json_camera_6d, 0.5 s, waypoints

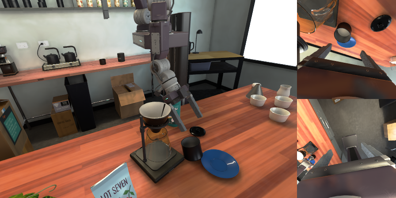R -249 -486 892, 5 90 44, -29 -41 86, 110. L 176 91 623, 49 87 -5, 72 -37 59, 110. Camera 1336, -5 -90 -44
{"right": {"position": [-0.249, -0.486, 0.892], "rotation": [-0.955, 0.173, -0.240, -0.291, -0.410, 0.864], "gripper": 0.110}, "left": {"position": [0.176, 0.091, 0.623], "rotation": [-0.491, 0.325, 0.808, 0.721, -0.369, 0.587], "gripper": 0.110}}

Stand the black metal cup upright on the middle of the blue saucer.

{"right": {"position": [-0.249, -0.486, 0.892], "rotation": [-0.955, 0.173, -0.240, -0.291, -0.409, 0.865], "gripper": 0.110}, "left": {"position": [0.197, 0.100, 0.633], "rotation": [-0.823, 0.200, 0.532, 0.412, -0.436, 0.800], "gripper": 0.110}}
